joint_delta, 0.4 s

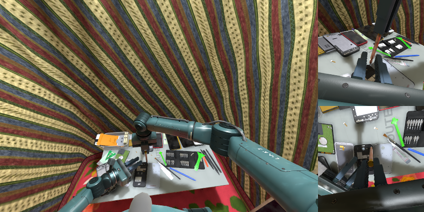R joints 62 6 -84 67 64 -82 61, 481 15 388, 0 1 -100, 1 -100 -1, 12. L joints 9 26 -41 76 137 -26 64, 462 58 335, 56 -80 -21, -82 -58 0, 17. Torso joints 13. Base. Camera 115 -10 954, 79 -9 -61, -12 -99 0

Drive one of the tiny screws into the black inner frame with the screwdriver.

R501499501496503496497488 L499501500503500500500500 B500500500
